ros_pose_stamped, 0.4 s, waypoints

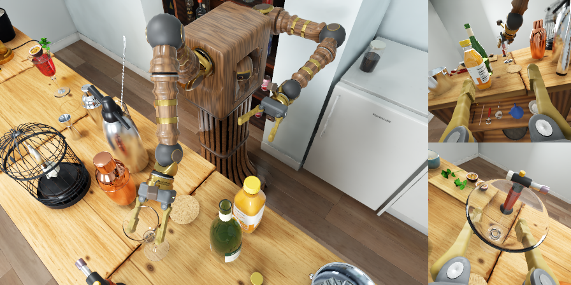R 350 -720 1141, 30 -80 -52, -94 -35 -1, 67. L 373 -276 1161, 2 -100 -6, -100 -2 0, 100. Camera 665 -781 1828, -42 45 -79, 76 65 -4
right_pose: {position: {x: 0.3502, y: -0.7205, z: 1.1411}, orientation: {x: 0.714, y: -0.500, z: 0.404, w: 0.276}}
right_gripper: {position: 0.0666}
left_pose: {position: {x: 0.3733, y: -0.2761, z: 1.1615}, orientation: {x: 0.521, y: -0.509, z: 0.491, w: 0.478}}
left_gripper: {position: 0.1000}

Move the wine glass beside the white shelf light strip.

right_pose: {position: {x: 0.3522, y: -0.6575, z: 1.1890}, orientation: {x: 0.805, y: -0.323, z: 0.462, w: 0.184}}
right_gripper: {position: 0.0609}
left_pose: {position: {x: 0.3733, y: -0.2761, z: 1.1612}, orientation: {x: 0.521, y: -0.509, z: 0.491, w: 0.478}}
